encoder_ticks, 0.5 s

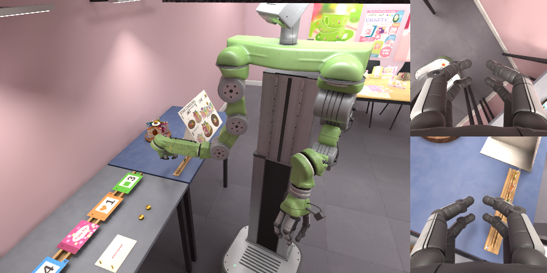R joints 65 -9 24 83 102 114 -53, 92 -607 84, -56 -32 -77, -56 83 6, 14, tips 18 -15 146, 18 15 146, -18 15 146, -18 -15 146. L joints -4 -52 77 99 129 133 -73, 407 186 247, 33 2 -94, 84 -46 28, 24, tips 19 20 147, 18 -20 146, -18 -20 146, -18 20 146. Torso joints 839. Base. Camera 962 257 952, -70 -48 -53, -54 84 -4
2792,1948,2323,2998,3214,3348,1449,14,18,-15,146,18,15,146,-18,15,146,-18,-15,146,2005,1460,2921,3175,3511,3559,1215,24,19,20,147,18,-20,146,-18,-20,146,-18,20,146,839,0,0,2048

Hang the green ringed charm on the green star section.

2658,2092,2178,2688,2794,3548,1761,14,18,-15,146,18,15,147,-18,15,146,-18,-15,146,2005,1460,2921,3175,3511,3559,1215,24,19,20,147,18,-20,146,-18,-20,146,-18,20,146,839,0,0,2048
